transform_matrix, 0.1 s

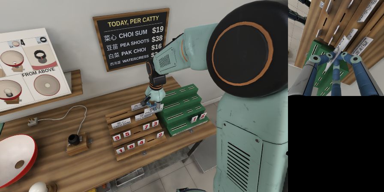R 439 71 997, 0 0 -100, 98 20 0, 0, tips 0 -10 146, 6 5 145, -5 4 146. Base. Head -10 48. Camera 49 196 1535, 66 -12 -74, -18 -98 0
matrix: -0.197 0.980 -0.004 0.439 0.980 0.197 0.004 0.071 0.004 -0.003 -1.000 0.997; gripper: 0.000; thumb: 0.000 -0.010 0.146; index: 0.006 0.005 0.145; middle: -0.005 0.004 0.146
base: 0.000 0.000 0.000
head: -0.181 0.840

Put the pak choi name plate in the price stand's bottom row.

matrix: -0.197 0.980 -0.006 0.420 0.980 0.197 -0.003 0.021 -0.002 -0.006 -1.000 0.987; gripper: 0.005; thumb: 0.000 0.007 0.137; index: -0.010 -0.006 0.133; middle: 0.011 -0.008 0.133
head: -0.181 0.842
